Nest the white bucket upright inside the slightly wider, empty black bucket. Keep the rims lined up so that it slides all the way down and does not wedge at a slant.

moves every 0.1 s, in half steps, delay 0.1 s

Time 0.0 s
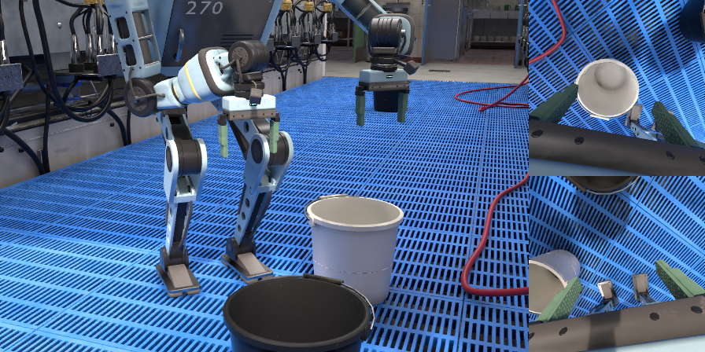C515 R495576587500600500409500459110e432547624 L576564621500600501409501458110e596515695

hold
R500508500 L500508500
R500522502e500520500 L500522500e502520500
R498538502e505540505 L500538502e504538498
R498542500e512548515 L500542500e508546497
R500532498500500500500e516540518 L500532500500500500500e508538497
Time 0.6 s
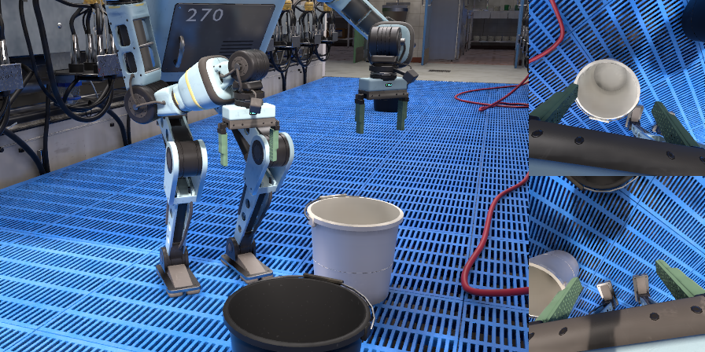C515 R495582587500600500409500459110e432551624 L576570621500600501409501458110e596519695

R502518500e514524514 L500518500e506522497
Re507508507
hold
hold
hold
R478514489 L509512507498510500460
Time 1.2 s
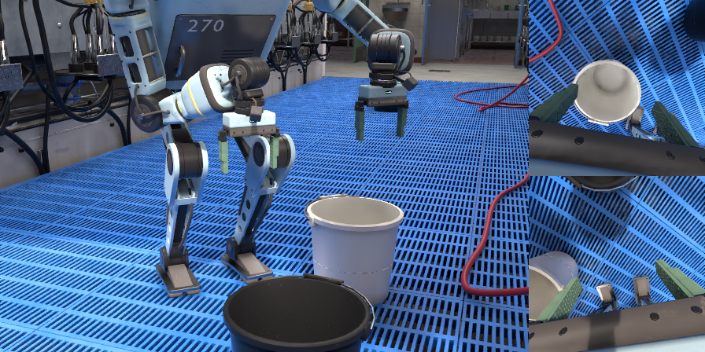C515 R495585587500600500409500459110e435556627 L576573621500600501409501458110e597524694

R457528475 L520524516498520502460
R435538466 L527534523498526502460
R424538459 L529538525499530504460
R414534454 L529540525499534504460
R411528451 L529540525500534504471
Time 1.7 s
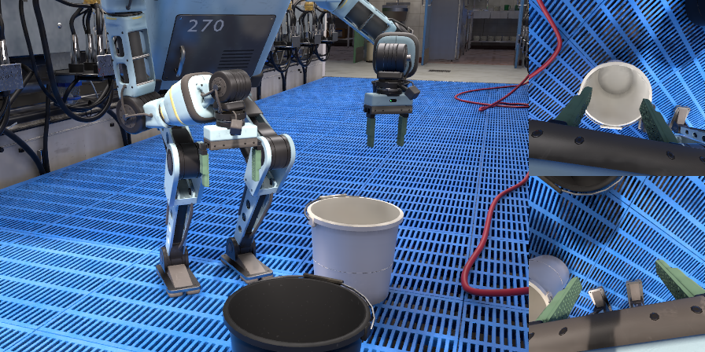C515 R482592580500600500409500459110e424558626 L581580625498600500403498476064e599518700

R409524451 L527540525500534502500
R407520451 L527540523499534504500
R409516451498500500500 L525540521499534504500
R414512454 L523538519500534504500
R422508459 L520536518500532504500
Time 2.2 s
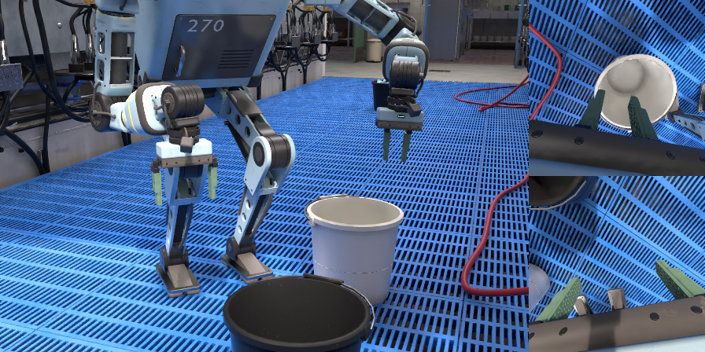C515 R456599565500600500409500459110e405557622 L589592632494600500401494511035e602510704

R431504464 L518532516500530502500
R442502469 L514530514500528502500
R453502476 L513526510500524502500
R474502485 L509522509500520502500
R491502495 L507516507500516502500
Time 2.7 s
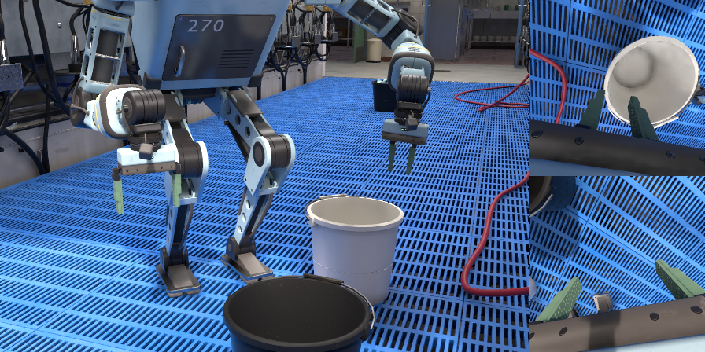C515 R441600557500600500409500459110e397555620 L593599636492600503406492534035e602510703

L504510503500510502500
L502504502500504500500
L500500500
hold
hold
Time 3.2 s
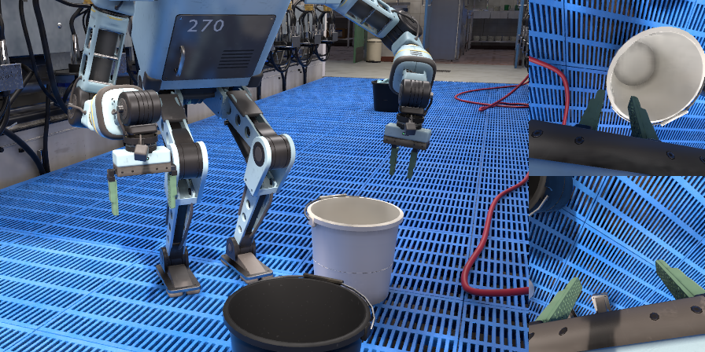C515 R440600556500600500409500459110e397555619 L594601637491600503410491542035e602511703

R500510500e494508497 L500510500e502510498
R500528502e489522493 L500526502502500500500e503522496
R500544502502500500500e489536493 L498542502e507534493
R500552500e493542495 L500552500e505540493
R500550500e496542497 L500552500e505540493
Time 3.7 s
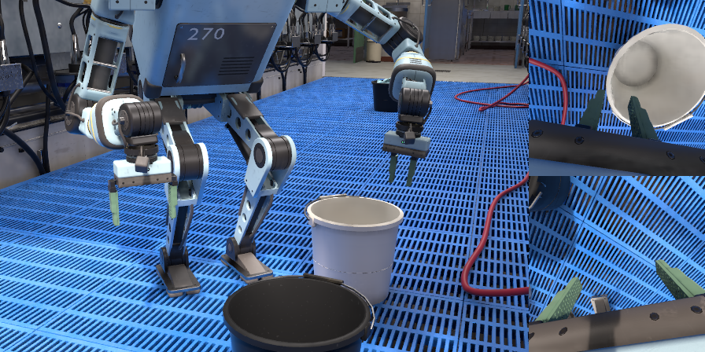C515 R440607557500600501409500459110e395559619 L594608637492600504410490542035e603515702

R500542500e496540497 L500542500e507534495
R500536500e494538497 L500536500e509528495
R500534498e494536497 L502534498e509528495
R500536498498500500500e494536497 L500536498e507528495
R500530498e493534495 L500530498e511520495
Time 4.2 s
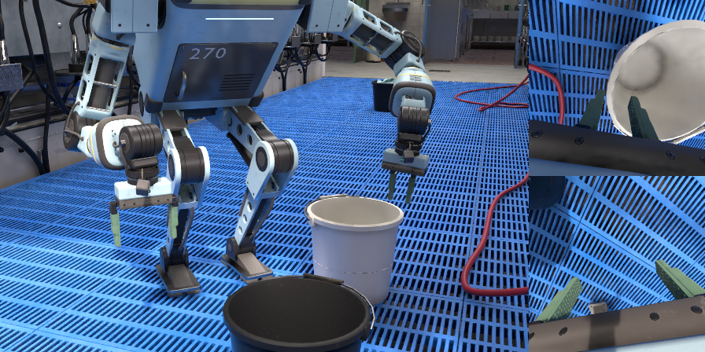C515 R440618556500600500409500459110e394570618 L594620637492600504410491542035e604525700

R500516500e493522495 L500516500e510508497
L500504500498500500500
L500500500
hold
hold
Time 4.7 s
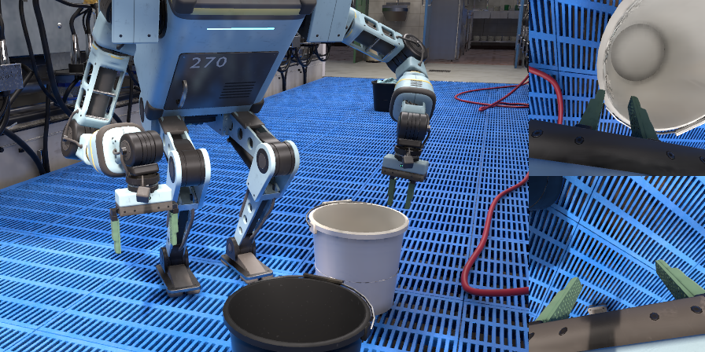C515 R440621556500600500409500459110e392574617 L594623637492600503410491542035e606527700

L500498482
L499496460502502500500
L499500442502504500500
L500506434500504500500
L497524444500506500500
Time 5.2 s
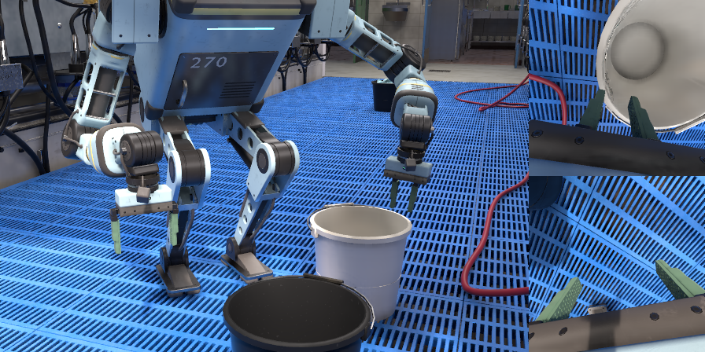C515 R440621556500600500409500459110e392574617 L594623626491600504410490543035e603538694

L496542464500506500500
L494550485
L496548497
L498540500
L498532500
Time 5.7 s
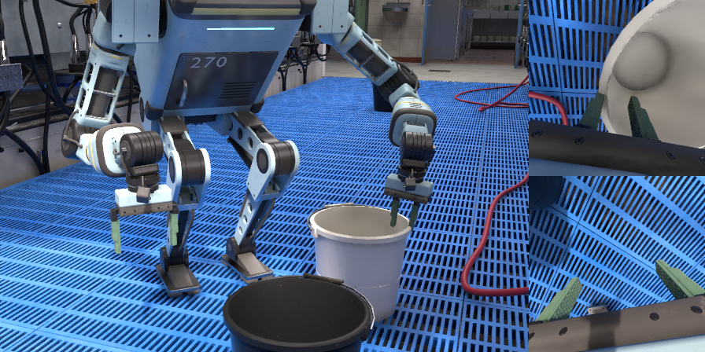C515 R440621556500600500409500459110e392574617 L593633621491599505412490546035e599547689

L498518500
hold
hold
L500500484
L500498468
